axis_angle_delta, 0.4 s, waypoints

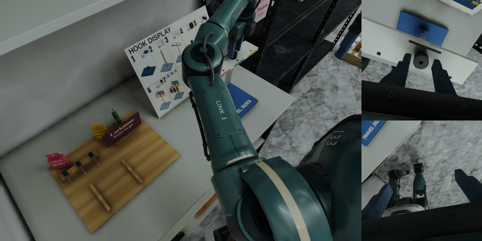R 351 -224 376, 0 0 -100, 0 -100 0, 110. L 571 18 268, 0 0 -100, 58 -82 0, 37. Base. Camera 3 365 756, 56 -15 -81, -28 -96 -2

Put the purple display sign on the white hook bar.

right position: 0.0 0.0 0.0
left position: -2.2 3.5 2.3; rotation: -0.25 0.11 0.96 5.7
base: 0.0 0.0 0.0
